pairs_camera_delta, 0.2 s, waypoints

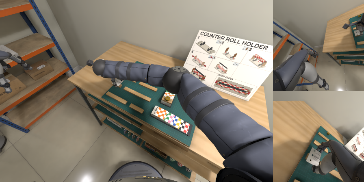R -107 -57 693, 1 61 79, 52 -68 52, 51, tips 14 13 125, 24 79 125, 6 80 125, -10 40 60, -21 40 54. L -436 -50 412, 0 63 78, 6 78 -63, 96, tips 15 12 123, 23 -106 124, 6 -106 125, -10 -40 67, -21 -39 60. Base. Head -3 51. Camera 560, 0 -63 -78

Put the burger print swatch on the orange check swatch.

R: position x=+13 y=-8 z=-27 rotation rx=+0.0 ry=+0.0 rz=-0.1 grip=-15 thumb thumb_x=+1 thumb_y=+12 thumb_z=-1 index index_x=-1 index_y=-7 index_z=-1 middle middle_x=+0 middle_y=-6 middle_z=-1 ring ring_x=+0 ring_y=+0 ring_z=-2 little little_x=+0 little_y=+0 little_z=-1 | L: position x=+0 y=+0 z=+0 thumb thumb_x=+0 thumb_y=+0 thumb_z=+0 index index_x=-1 index_y=+0 index_z=+0 middle middle_x=+0 middle_y=+0 middle_z=+0 ring ring_x=+0 ring_y=+0 ring_z=+0 little little_x=+0 little_y=+0 little_z=+0
